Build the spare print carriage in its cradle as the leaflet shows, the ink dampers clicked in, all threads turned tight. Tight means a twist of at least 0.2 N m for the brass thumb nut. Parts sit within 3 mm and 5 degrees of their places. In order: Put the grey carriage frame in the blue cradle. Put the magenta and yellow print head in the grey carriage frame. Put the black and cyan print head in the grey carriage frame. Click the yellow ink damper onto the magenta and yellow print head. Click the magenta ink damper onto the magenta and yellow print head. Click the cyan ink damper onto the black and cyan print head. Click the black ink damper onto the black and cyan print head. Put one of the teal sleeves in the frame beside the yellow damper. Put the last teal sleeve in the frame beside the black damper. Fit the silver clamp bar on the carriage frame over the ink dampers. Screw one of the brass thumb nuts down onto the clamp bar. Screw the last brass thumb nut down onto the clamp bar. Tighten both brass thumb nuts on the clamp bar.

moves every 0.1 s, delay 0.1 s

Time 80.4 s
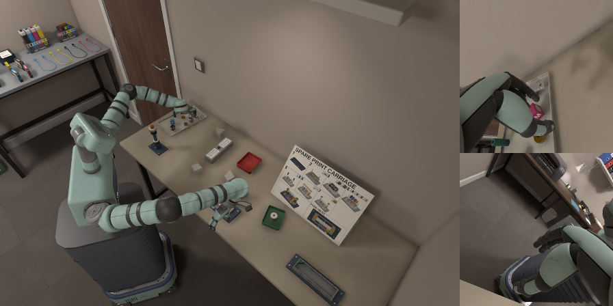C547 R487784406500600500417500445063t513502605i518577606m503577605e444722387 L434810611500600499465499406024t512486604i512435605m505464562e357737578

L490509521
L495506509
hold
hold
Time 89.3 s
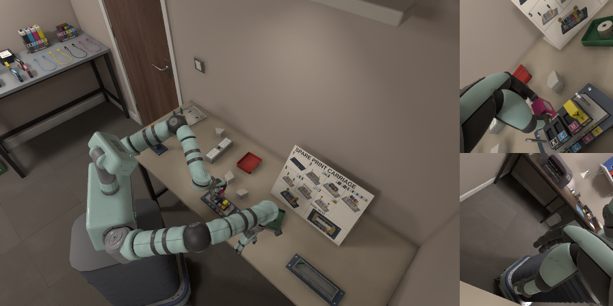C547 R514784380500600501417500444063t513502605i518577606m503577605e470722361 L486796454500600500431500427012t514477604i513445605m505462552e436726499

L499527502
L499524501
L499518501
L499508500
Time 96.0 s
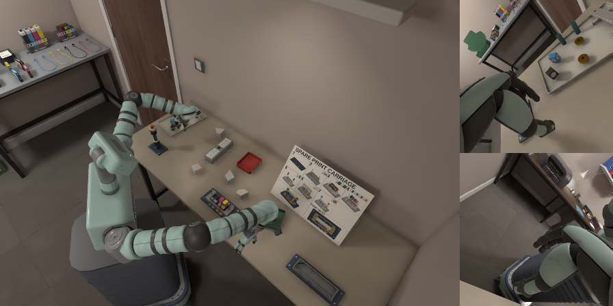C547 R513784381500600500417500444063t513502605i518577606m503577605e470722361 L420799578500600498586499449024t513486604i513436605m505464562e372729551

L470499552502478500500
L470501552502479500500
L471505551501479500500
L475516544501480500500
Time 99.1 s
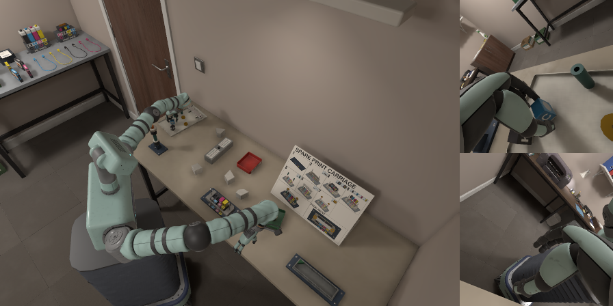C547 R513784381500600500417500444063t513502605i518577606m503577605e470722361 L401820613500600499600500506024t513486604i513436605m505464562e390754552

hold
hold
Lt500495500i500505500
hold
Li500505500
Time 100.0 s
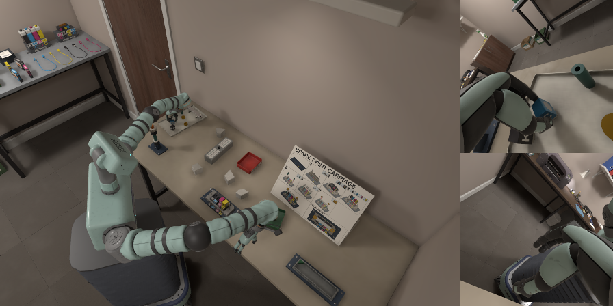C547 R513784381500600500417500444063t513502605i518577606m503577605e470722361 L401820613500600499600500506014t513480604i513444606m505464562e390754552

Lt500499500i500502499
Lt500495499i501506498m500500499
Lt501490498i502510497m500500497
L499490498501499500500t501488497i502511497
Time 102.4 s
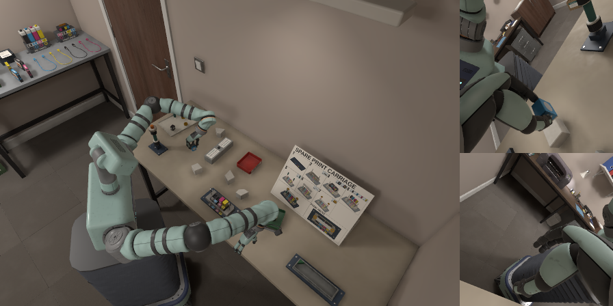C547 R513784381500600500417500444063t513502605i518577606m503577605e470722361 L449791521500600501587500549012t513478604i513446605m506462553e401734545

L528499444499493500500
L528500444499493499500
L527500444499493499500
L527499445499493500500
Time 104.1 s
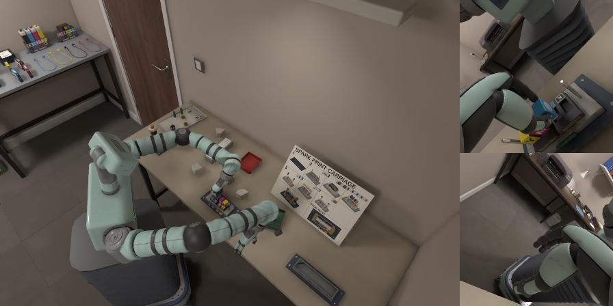C547 R514784380500600501417500444063t513502605i518577606m503577605e470722361 L481807459500600500569500572012t513478604i513446605m506462553e437755511

hold
L498499502
hold
L498499501
hold
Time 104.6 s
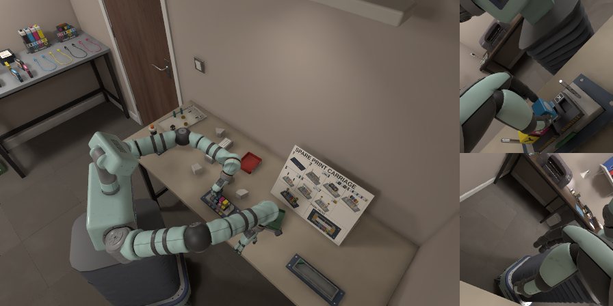C547 R514784380500600501417500444063t513502605i518577606m503577605e470722361 L481808460500600499569500572012t513478604i513446605m506462553e437755511

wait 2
L498500499
L497502499
L498503500499501500500
L498503500
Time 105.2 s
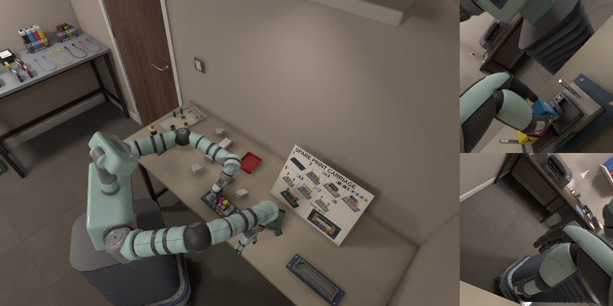C547 R514784380500600501417500444063t513502605i518577606m503577605e470722361 L481809460500600499569501572012t513478604i513446605m506462553e437756511

L498503500500500500500
L498503500
L499503500
L499503500
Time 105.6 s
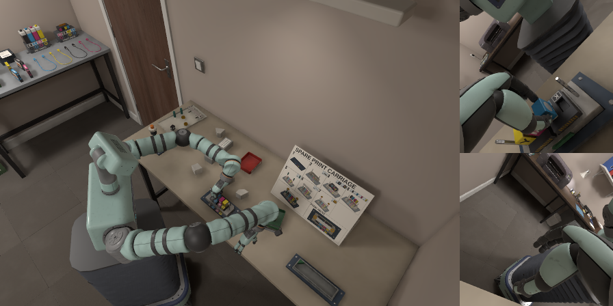C547 R514784380500600501417500444063t513502605i518577606m503577605e470722361 L480811459500600499570501572012t513478604i513446605m506462553e437757510

hold
hold
Lt500487497i502514496
L498502500t502476491i504524489
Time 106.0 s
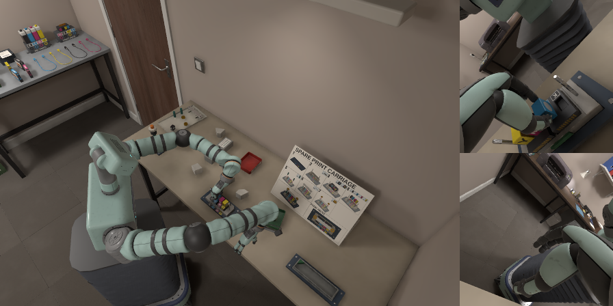C547 R513784380500600501417500444063t513502605i518577606m503577605e470722361 L481811459500600499570501572012t513478604i513446605m506462553e437757510

L498505500t504464483i507535480
L498507501t504464482
L499509501
L499510501
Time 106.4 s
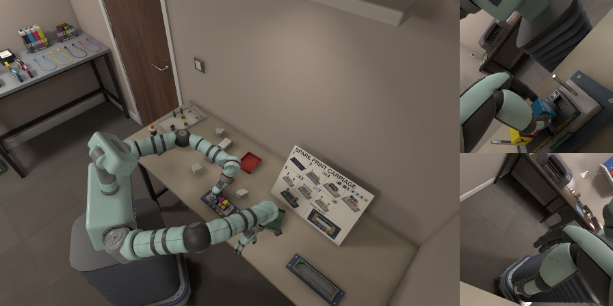C547 R513784380500600501417500444063t513502605i518577606m503577605e470722361 L480812459500600499569501572010t512477604i513447605m506462553e437757510

L499511500i507534480
L499511500
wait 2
L499506501t503477492i504522491
L499502501t501496499i501504499
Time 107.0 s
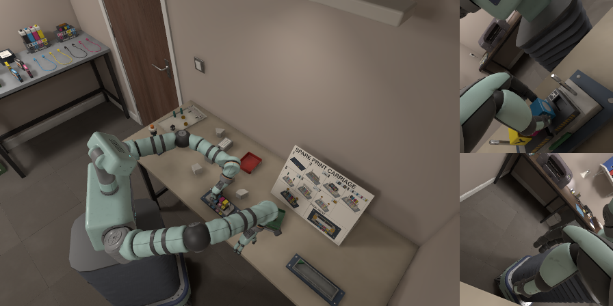C547 R513784380500600501417500444063t513502605i518577606m503577605e471722362 L480812459500600499569501572011t512478603i513447604m506462553e437758510

L500501500t500501500i500499500
L499499500t500501500i500499500
L498490500t500502500i500499500
L498480500t500502500i500499500
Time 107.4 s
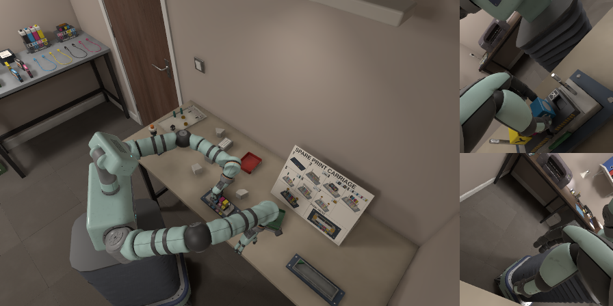C547 R514784380500600501417500445063t513502605i518577606m503577605e470722361 L481811459500600499570501572015t512481604i513444605m506462553e437757511

L498471500501500500500t500506500i500493500m500501503
L498466500t501505500i500493500m500500505
L498467500t501503501m500500505
L498473500m500500505
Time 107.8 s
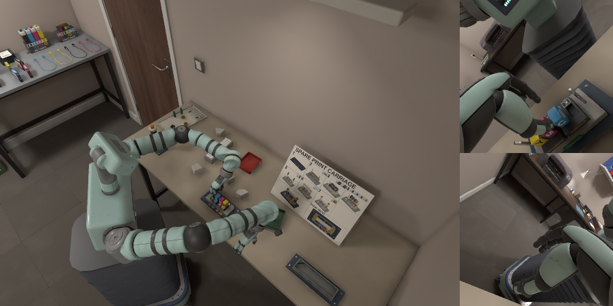C547 R513784380500600501417500444063t513502605i518577606m503577605e470721361 L480798459500600500570500572023t512485604i513438605m506463558e437749511

L498485500m500501504
L499495500i500499500
hold
Lm500500501
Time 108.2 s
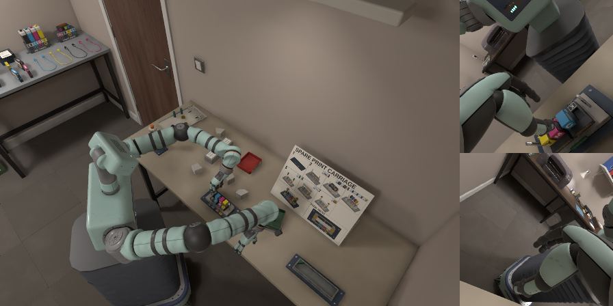C547 R514784380500600501417500444063t513502605i518577606m503577605e470722361 L481794459500600500570500572023t513485605i513437605m506464561e437747511

B500501500
B500510500
B501523500
L497499505500500500500 B502533499
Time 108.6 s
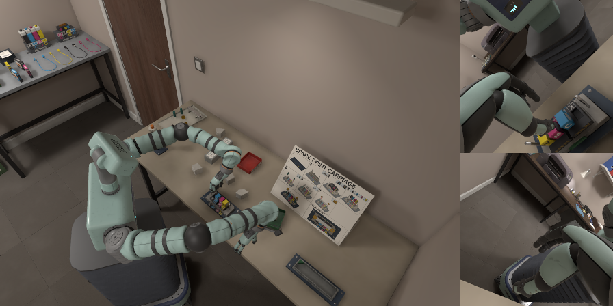C547 R513784383500600501417500445063t513502605i518577606m503577605e469721366 L480794462500600501570500572023t513485605i513436605m506464562e435747516

B502533500
B501523500
hold
hold
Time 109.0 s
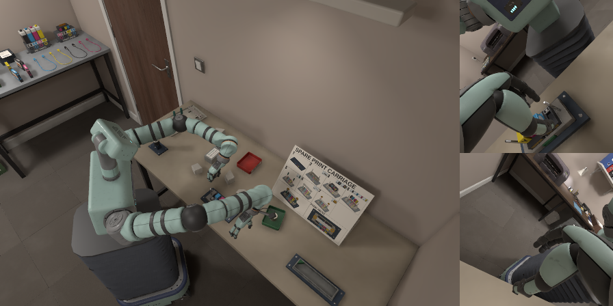C547 R509783398500600499417500444063t513502605i518577606m503577605e467721375 L476794477500600499570501572023t513485605i513436605m506464562e433747525

hold
hold
L497499507
hold
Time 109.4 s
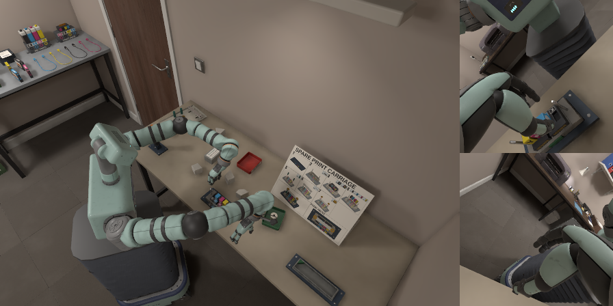C547 R510784393500600501417500445063t513502605i518577606m503577605e467722375 L477794472499600501570500572023t513485605i513436605m506464562e433747525

hold
hold
hold
hold
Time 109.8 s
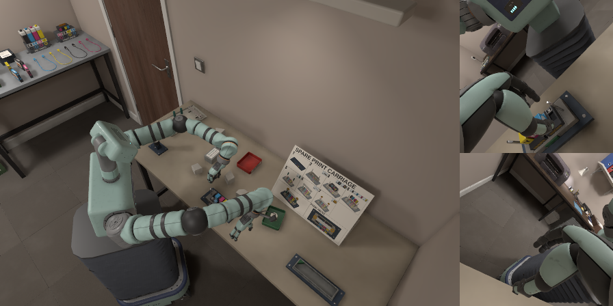C547 R510784394500600501417500445063t513502605i518577606m503577605e467721375 L477794474499600500570500572023t513485605i513436605m506464562e433747525

L492500511t500501500i500499500
L484502525500499500500
L478503536500498500500
L474504542500498500500
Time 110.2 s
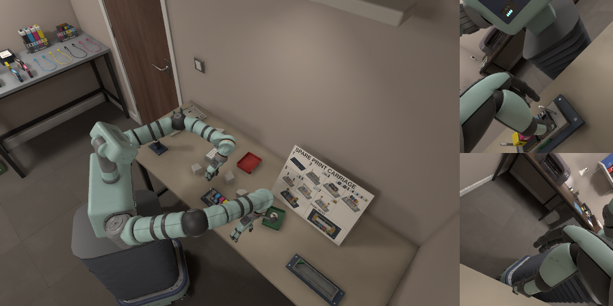C547 R510784394500600501417500445063t513502605i518577606m503577605e467722375 L472795483500600501569500573024t513486605i513436605m506464562e428747535

L471504546500498500500
L470505548500498500500
L470505548500498501500
L470505548500498501500
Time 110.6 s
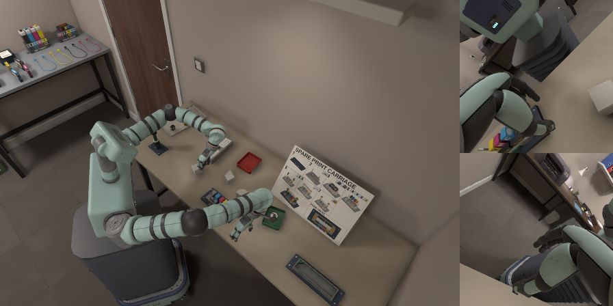C547 R510784394500600501417500445063t513502605i518577606m503577605e467722375 L459798504500600500566500575024t513486605i513436605m506464562e413747552

L470505548500498501500
L470505548500498501500
L470505548500498500500
L470505548501498500500
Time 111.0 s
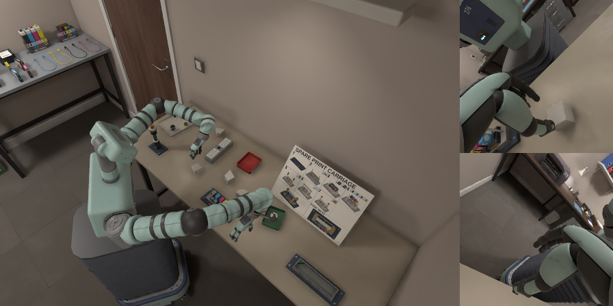C547 R510784395500600501417500445063t513502605i518577606m503577605e467722375 L447801525501600499563500577024t513486605i513436605m506464562e395745562

L470505548501498501500
L471505548500498501500
L471505548500498500500
L471505547501498500500
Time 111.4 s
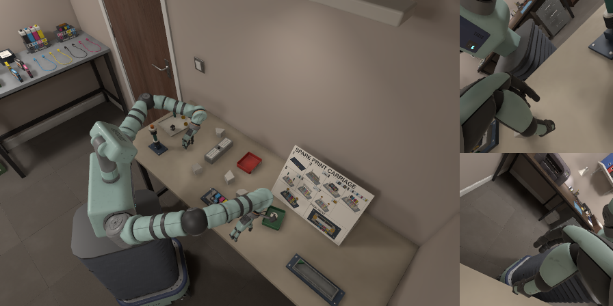C547 R510784395500600500417500445063t513502605i518577606m503577605e467722375 L434803547500600499561501579024t513486605i513436605m506464562e380742567

L470505547501498501500
L470505548501498501500
L471505548501498500500
L471504547501498500500
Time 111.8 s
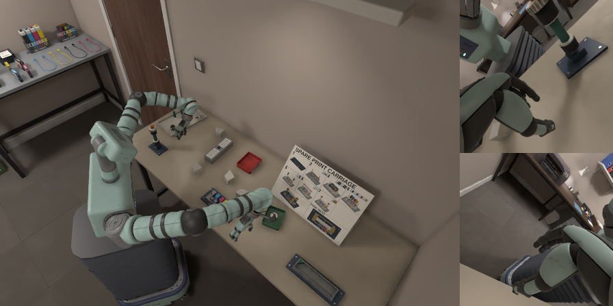C547 R510784395500600500417500445063t513502605i518577606m503577605e467722375 L421806568500600499558500581024t513486605i513436605m506464562e371741568

L471505547501498500500
L471505547501498500500
L472506545501498500500
L475507540501498500500
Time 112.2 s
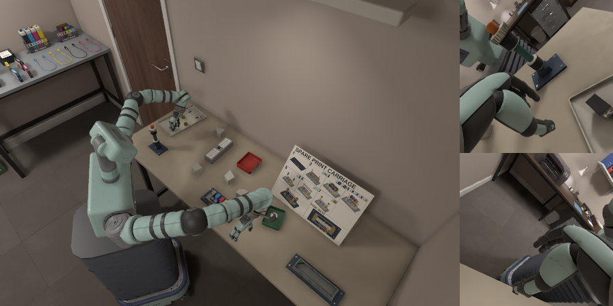C547 R510784395500600500417500445063t513502605i518577606m503577605e467722375 L409809589501600499555500583024t513486605i513436605m506464562e368742568

L481509530
L488509519
L494506509
hold
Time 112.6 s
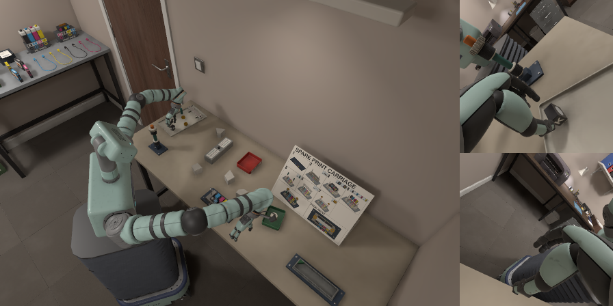C547 R510784395500600500417500445063t513502605i518577606m503577605e467722375 L403814599500600499554500584024t513486605i513436605m506464562e370745568

hold
hold
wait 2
L500498498500499500500
hold
